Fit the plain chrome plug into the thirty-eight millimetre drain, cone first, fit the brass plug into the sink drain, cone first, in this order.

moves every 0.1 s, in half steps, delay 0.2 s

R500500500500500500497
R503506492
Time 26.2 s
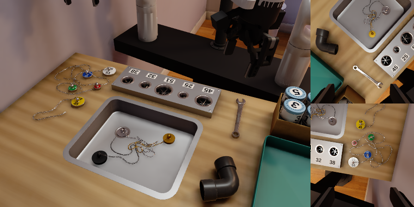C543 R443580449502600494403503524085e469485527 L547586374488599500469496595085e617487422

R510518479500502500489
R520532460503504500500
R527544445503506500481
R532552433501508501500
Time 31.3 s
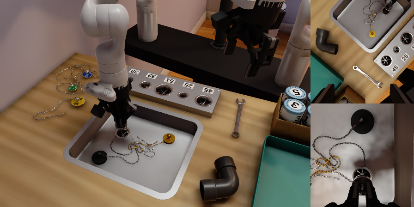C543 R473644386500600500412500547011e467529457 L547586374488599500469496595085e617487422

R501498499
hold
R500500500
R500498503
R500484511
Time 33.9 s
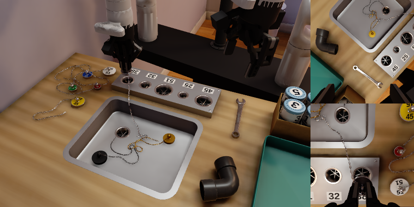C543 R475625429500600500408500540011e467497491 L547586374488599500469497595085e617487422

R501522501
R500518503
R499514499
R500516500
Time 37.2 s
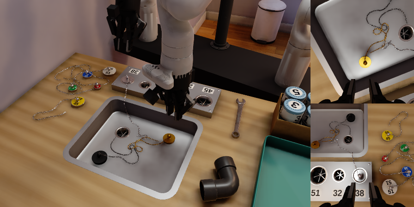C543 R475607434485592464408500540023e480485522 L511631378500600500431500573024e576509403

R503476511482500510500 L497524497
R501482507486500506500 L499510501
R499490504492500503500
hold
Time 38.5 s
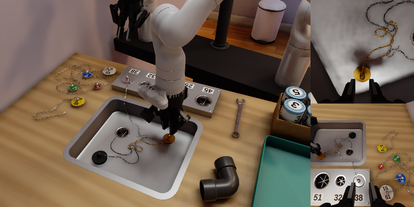C543 R475601437478582448408500540023e486483538 L509645378500600500430500571024e568516400

L499522499
L500520500
L500514500
hold
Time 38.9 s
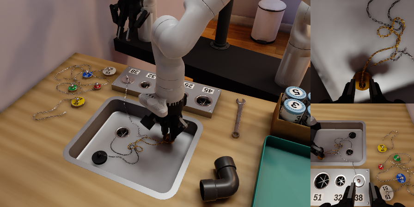C543 R475601437478582448408500540023e486483538 L509650378500600500430500571024e566519398

hold
L500498500500500500476
hold
L500500500
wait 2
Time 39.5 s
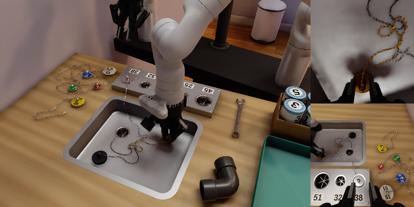C543 R475601437478582448408500540023e486483538 L509652378500600500430500571024e565520398

hold
hold
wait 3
L500490500
L500478500
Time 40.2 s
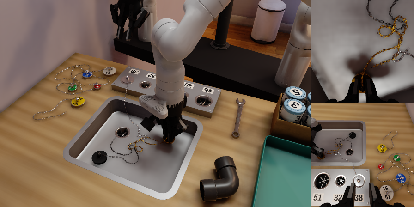C543 R475601437478582448408500540023e486483538 L509652378500600500430500571010e565520398

L499464499
L500458500
L500458500
L497468500
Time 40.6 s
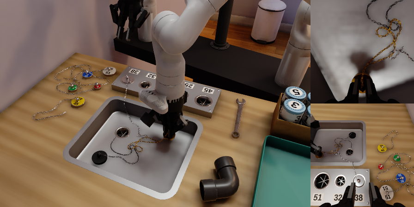C543 R475601437478582448408500540023e486483538 L510646378500600500430500571010e567518399

L500484500
L500494500
hold
hold
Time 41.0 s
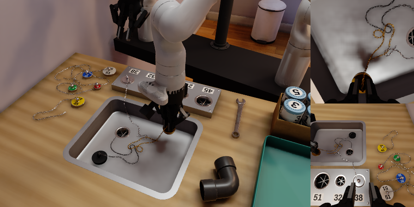C543 R475601437478582448408500540023e486483538 L509640378500600500430500571010e569515401

L482502504500494500500
L460504509500488500500
L439506516499484499500
L425506516499478499500
L414508519500474500500
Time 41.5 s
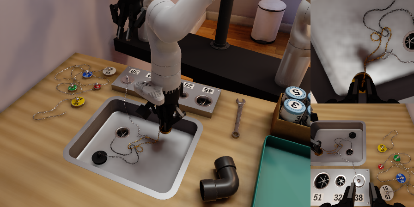C543 R475601437478582448408500540023e486483538 L505641379500600500426500568010e566516402

L414508519500474500500
L417508519499476501500
L421508517499478501500
L438506514500482500500
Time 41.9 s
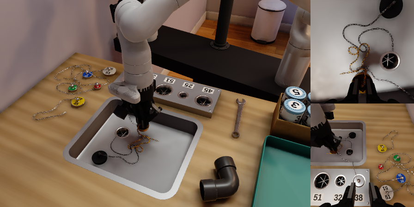C543 R475601437477582448408500540023e486483538 L487642383501600500415500553010e553527406

L458504509500486500500
L479502504
hold
L499500499
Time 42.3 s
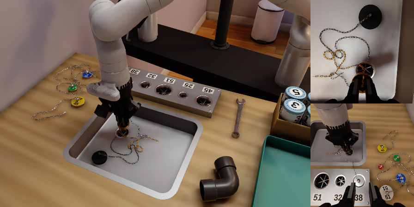C543 R475601437478582448408500540023e486483538 L473644386501600500408501540010e543537410

hold
hold
hold
L497506492
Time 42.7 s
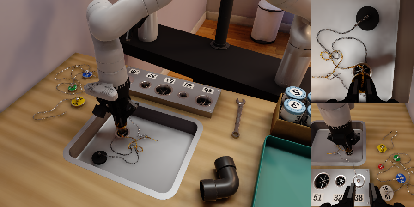C543 R475601437478582448408500540023e486483538 L472644386500600500408501540010e543538410

L496514484
L497520483
L497522492
L499518501
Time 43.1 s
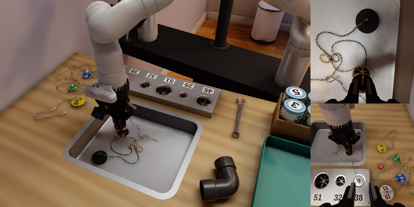C543 R475601437478582448408500540023e486483538 L472645385501600500408501540010e542540409

L503518508
L504512513
L504504516e507488499
Le507490496
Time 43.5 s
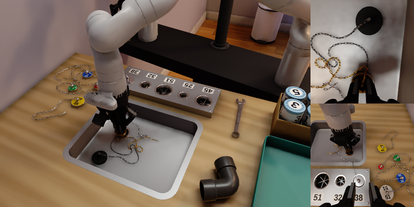C543 R475601437478582448408500540023e486483538 L472650384501600500408501540010e541542408

hold
L500500500501500501500
hold
L500500500
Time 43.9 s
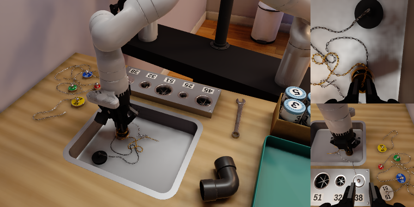C543 R475601437478582448408500540023e486483538 L473650386500600500408500540010e542541408

hold
L500500500
L500506500
L500512500
L500516500
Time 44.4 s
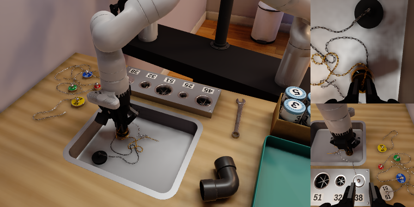C543 R475601437478582448408500540023e486483538 L473651387500600500408500540010e542540408

L500516500
L501518501
L503520503
L504524504
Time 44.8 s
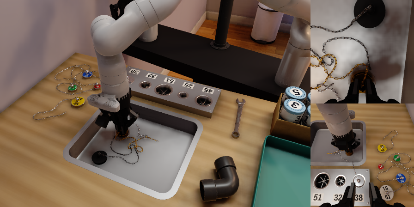C543 R475601437478582448408500540023e486483538 L473653386500600500408500540010e542542407

L506530503
L506530503
hold
hold
L503516503
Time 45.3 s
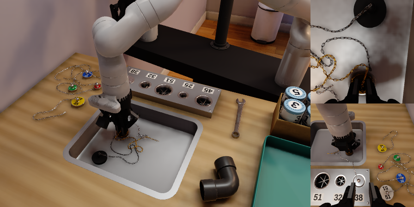C543 R475601437478582448408500540023e486483538 L473654386499600500408499540010e542542408

L500502500500500500500
L500498500
L500496500
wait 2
L500496500500500500513
L500494500
L500480500
L500460500499500501500
L501436501497500508500
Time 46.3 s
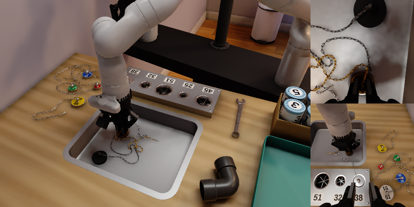C543 R475601437478582448408500540023e486483538 L473654386500600500408500540011e542541408

L510432504494500514500
L513436501490500521500e564412507
L513442504489500525500e576414497
L516456507490500527500e575424496
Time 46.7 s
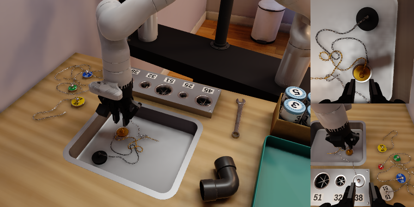C543 R475601437478582448408500540023e486483538 L474640387491600496408493540024e552525410

L513458507489500528500e572432504
L514462506487500530500e566440510
L514466506489500528500e561448515
L514468506490500527500e550454527
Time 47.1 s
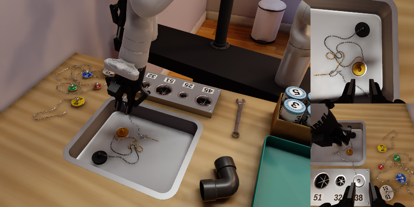C543 R475601437478582448408500540023e486483538 L476631388473596489411480541024e564513410

L513466507490500527500e540458539
L511474506490500521500e527468541
L507482504493500516500
L504490501497500508500
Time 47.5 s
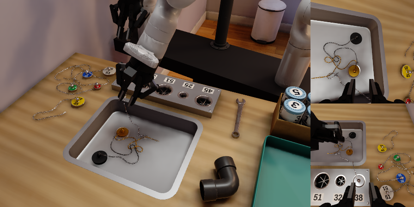C543 R475601437478582448408500540023e486483538 L480623389452585480418463543024e576501418

hold
hold
hold
hold
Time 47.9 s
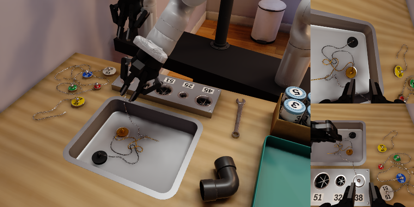C543 R475601437478582448408500540023e486483538 L480621390447582478420460544024e577500420

hold
hold
hold
hold
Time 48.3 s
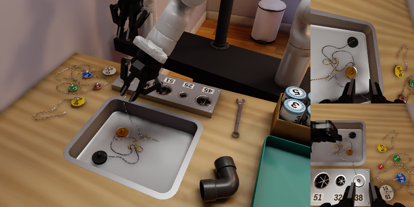C543 R475601437478582448408500540023e486483538 L480621390447582478420460544024e577500420

hold
hold
hold
hold
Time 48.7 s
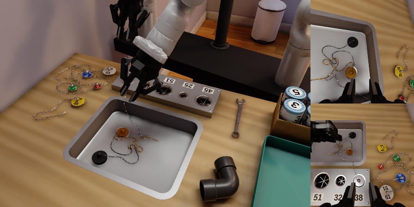C543 R475601437478582448408500540023e486483538 L480621390447582478420460544024e577500420

done
